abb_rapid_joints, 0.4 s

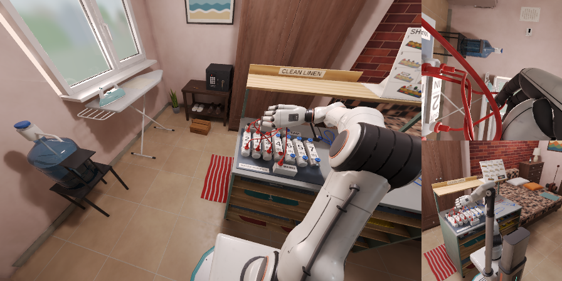R joints 20 30 83 36 106 149, 724 28 1080, 69 50 -52, -52 84 12, 47, tips 21 19 177, 22 113 177, 9 62 105, -14 57 94, -30 55 85. Torso joints 470. Base. Head 14 43. Camera 23 175 1541, 71 17 -69, 23 -97 0
MoveAbsJ [20.3,30.1,83.1,35.8,105.8,148.9], vmax, fine, tool0;
g_MoveTo 47.0;
Set_thumb [21.0,19.3,176.7];
Set_index [22.1,113.2,177.4];
Set_middle [9.0,62.0,105.4];
Set_ring [-14.1,56.8,93.7];
Set_little [-30.1,55.2,84.7];
Set_torso [469.7];
Set_base [0.0,0.0,0.0];
Set_head [13.5,43.4];

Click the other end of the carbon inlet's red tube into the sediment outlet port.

MoveAbsJ [21.0,29.1,83.8,35.0,106.9,148.5], vmax, fine, tool0;
Set_thumb [21.1,19.4,176.8];
Set_index [21.0,113.4,178.4];
Set_middle [9.0,61.6,105.5];
Set_ring [-14.2,56.9,93.6];
Set_little [-30.4,55.0,85.0];
Set_base [0.1,0.0,0.0];
